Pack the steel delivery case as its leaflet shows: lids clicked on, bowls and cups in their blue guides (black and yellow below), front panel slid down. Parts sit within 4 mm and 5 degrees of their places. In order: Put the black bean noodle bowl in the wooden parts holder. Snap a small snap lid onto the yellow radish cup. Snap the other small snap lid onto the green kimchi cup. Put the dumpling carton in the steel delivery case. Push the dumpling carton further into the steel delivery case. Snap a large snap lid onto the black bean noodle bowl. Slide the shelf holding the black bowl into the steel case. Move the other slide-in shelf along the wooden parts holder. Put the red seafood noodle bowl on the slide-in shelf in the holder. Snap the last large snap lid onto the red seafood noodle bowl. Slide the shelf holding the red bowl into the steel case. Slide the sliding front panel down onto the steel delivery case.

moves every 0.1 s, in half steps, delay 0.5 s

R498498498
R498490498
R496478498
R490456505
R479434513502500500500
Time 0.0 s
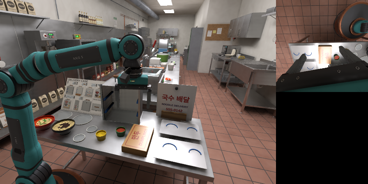C521 R498564378500600500400500507110

R454430533504500500500
R428442553506500500500
R407462571508500499500
R395480577510500499500
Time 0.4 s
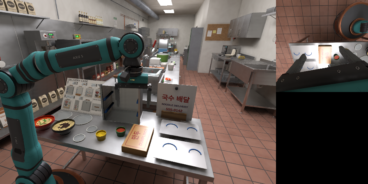C521 R498562378500600500400500507110

R393490581510500499500
R393494581510500499500
R393494581510500499500
R393494581512500499500
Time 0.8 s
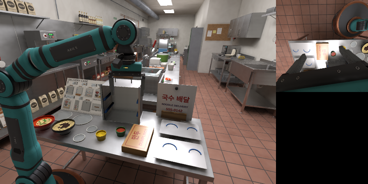C521 R490551385500600502400500507110

R391492581512500499500
R391492581512500499500
R391492581510500499500
R391494581512500499500
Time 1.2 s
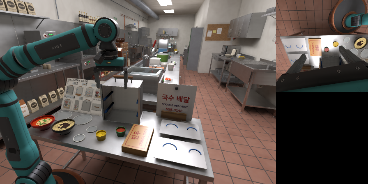C521 R472550399501600507400500507110

R391494581512500501500
R393494581512500501500
R393494581510500501500
R393492582510500499500
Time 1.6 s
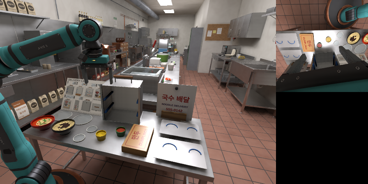C521 R454549413501599513400501507110

R393494583512500499500
R393492582512500499500
R394494580512500499500
R396492580512500501500
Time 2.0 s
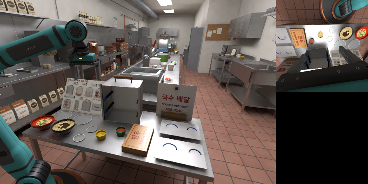C521 R435548428502598518400500507110

R400494576512500501500
R406494574512500501500
R410494569510500499500
R414494567510500501500
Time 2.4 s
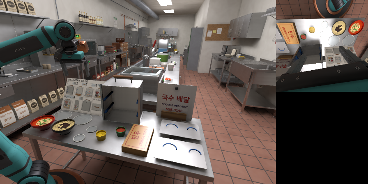C521 R417547442502597523400501507110

R420494565510500501500
R435494552
R454496537
R475498521504500502500
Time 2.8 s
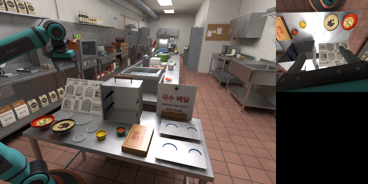C521 R400547455503596529400501507110

hold
hold
R500498500502498500500
hold
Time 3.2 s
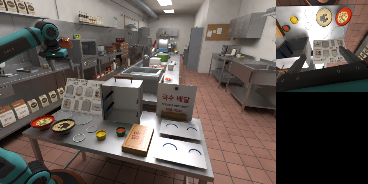C521 R387546465503595532400501508110

hold
hold
hold
hold
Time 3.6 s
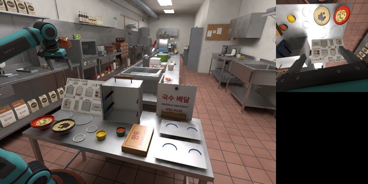C521 R385546467502594534400500508110

R502498498
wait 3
E493508
E472532
E444565
E418594
E405610
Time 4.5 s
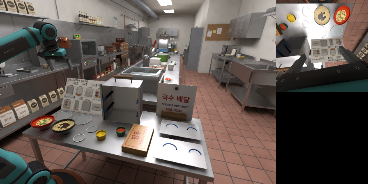C521 R385546467502594534400500507110

E407606
E427584
E456550
hold
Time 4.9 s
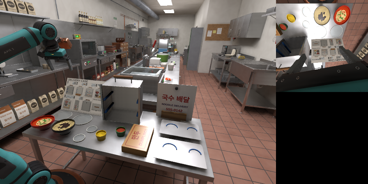C521 R385546467502594534400500507110

hold
hold
hold
hold
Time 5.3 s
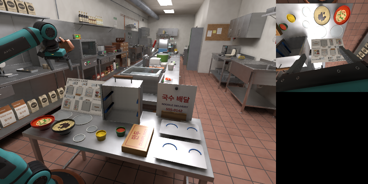C521 R385546467502594534400500507110

hold
E504501
E522506
E552514
E586523
E614530
E630534
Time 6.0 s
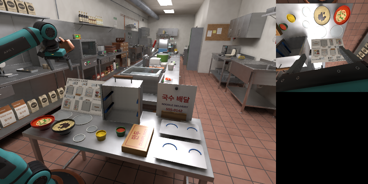C521 R385546467502594534400500507110

E632535
E618532
E591524
E556515
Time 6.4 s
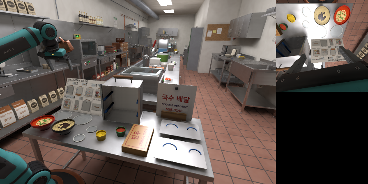C521 R385546467502594534400500507110

hold
hold
hold
hold
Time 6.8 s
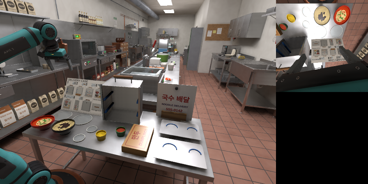C521 R385546467502594534400500507110

hold
hold
R504510498500500504500
R506526497497498508460
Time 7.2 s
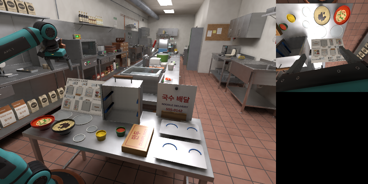C521 R385546467502594534400500507110

R510554495495496514460
R515580491490494519460
R519604490487492527460
R521620488487490533468
R521628488486488535500
R522630486484488536500
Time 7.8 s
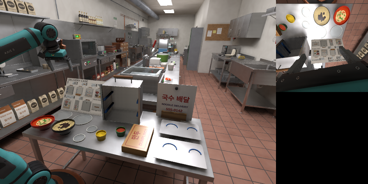C521 R386548467500594533400497506092

R522630486484488536500
R524630487483488536500
R524630487486488534500
R524628485485490534500
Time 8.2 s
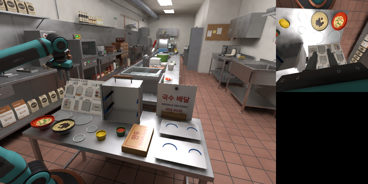C521 R388564465486595528401485503030

R524628485486490532500
R522628485486490530500
R522628485486490530500
R520626484486490531500
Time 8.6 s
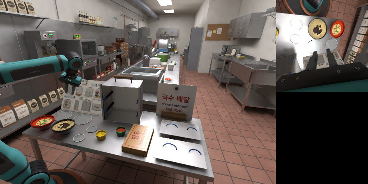C521 R392586464464592517407464498030

R516616484489490527500
R509604487490492523500
R499576488493494515500
R493550491
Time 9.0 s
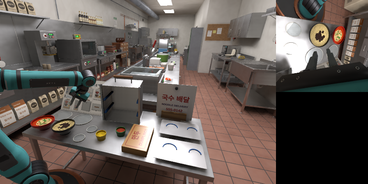C521 R396611461444582506417444496030

R490524496
hold
R496502498500500500500
hold
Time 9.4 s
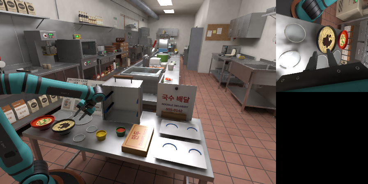C521 R399631459431572498428431496030

R500498498
hold
R496500500
R490506500
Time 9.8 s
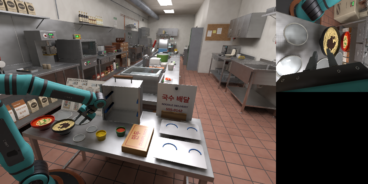C521 R398636458429571496429429496030

R480514499
R472522499
R468526499
R468526499
R474522499
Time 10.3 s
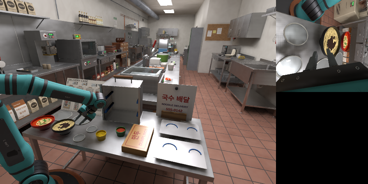C521 R398636459429571496430429496030

R478518497
R484514497
hold
hold
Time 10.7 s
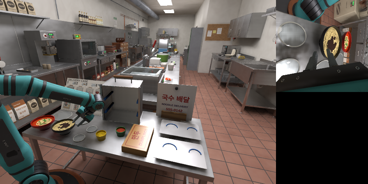C521 R394640459429571496430429496030

hold
R498498498500498500470
hold
hold
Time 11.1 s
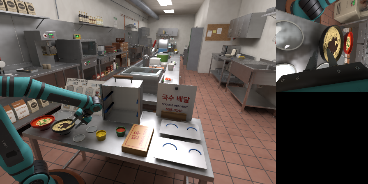C521 R390643459429571496429429496030

hold
hold
hold
hold
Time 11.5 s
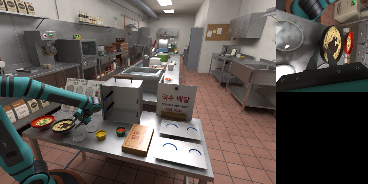C521 R390644458429571495429429496013

hold
R496496498
hold
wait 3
R500488498
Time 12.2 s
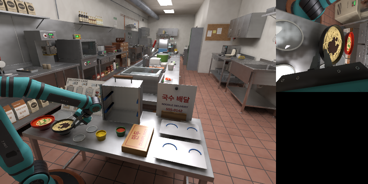C521 R390644458430571495429430496013

R500480498
R502466496502496502500
R504456494502492502500
R515456489500486502500
R524464482500482504500
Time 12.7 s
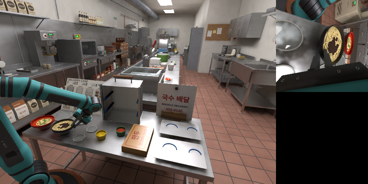C521 R389644458430571495429430496013

R541476470500474504500
R560484455499468504500
R581490441499462504500
R599492428500460502500
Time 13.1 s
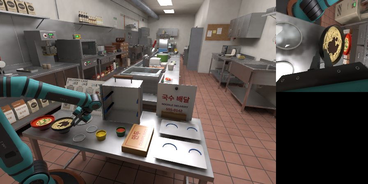C521 R390639458431572494429430493013

R612492425499458502500
R620490425497460501500
R624488428497462503500
R624486434496466503500
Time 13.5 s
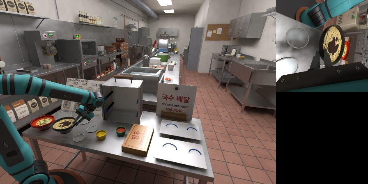C521 R398635452432571482431430482013

R628484440498466503500
R630482447499468502500
R633480454499470502500
R634480457497470500500
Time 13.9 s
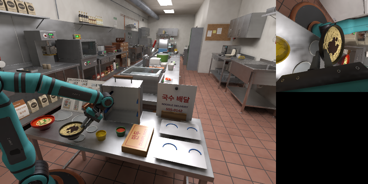C521 R417634440438571467437430466013

R634478465496472502500
R634478469497472500500
R638476474499474501500
R637476478498474501500
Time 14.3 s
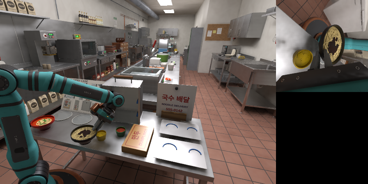C521 R442632430446571455447430453013

R637476482498474501500
R638478485497474500500
R639478491497474499500
R640478493497474502500
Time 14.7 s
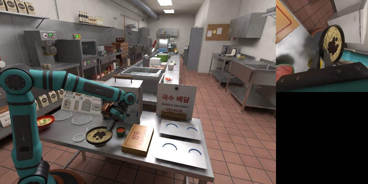C521 R465629425455571446455430445013

R639478496497474502500
R640478499498474501500
R639478504497474499500
R639480507497474499500
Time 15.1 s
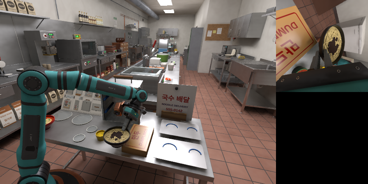C521 R485626422462571441463430439013

R638482510497472499500
R637484511498472501500
R629488513496472501500
R619494514496474501500
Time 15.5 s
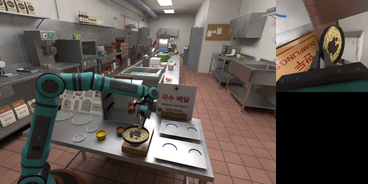C521 R509623422471571436473430434013

R598500512496476499500
R574504510498478498500
R545506505498484498500
R522510502498490500500
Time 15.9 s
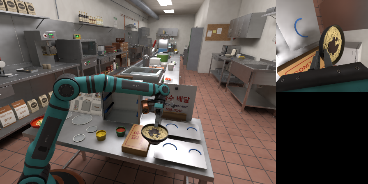C521 R533621424482571432484430431013

hold
hold
hold
R498494498496500498500
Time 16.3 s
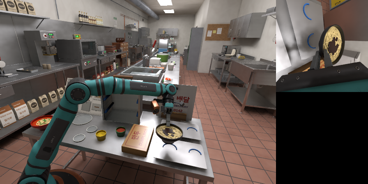C521 R549622427492571430493429429013

hold
hold
hold
R498494500496500500500
R498496498
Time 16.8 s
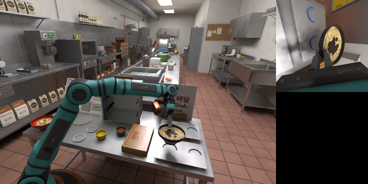C521 R551623427494571430496429429013

R500502498
R500512498
R498528496
R498542496498498498500
